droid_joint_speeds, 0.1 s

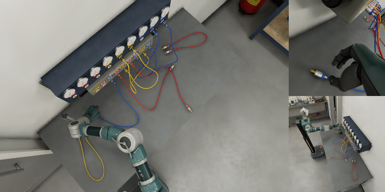R joints 100 23 -123 69 -107 83 -52, 684 -216 69, 11 -1 -99, 23 -97 4, 24, tips 15 27 124, 24 66 126, 6 66 125, -10 40 66, -21 39 60. Torso joints 684. Base. Camera 327 -328 1322, 16 -15 -97, -69 -72 0

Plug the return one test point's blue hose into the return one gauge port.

[-0.05, -0.04, 0.00, -0.06, -0.01, -0.02, 0.01, 0.74, 0.000, 0.000, 0.000, 0.000, 0.000, 0.000, 0.000, 0.000, 0.000, 0.000, 0.000, 0.000, 0.000, 0.000, 0.000, 0.000, 0.000, 0.000, 0.00]
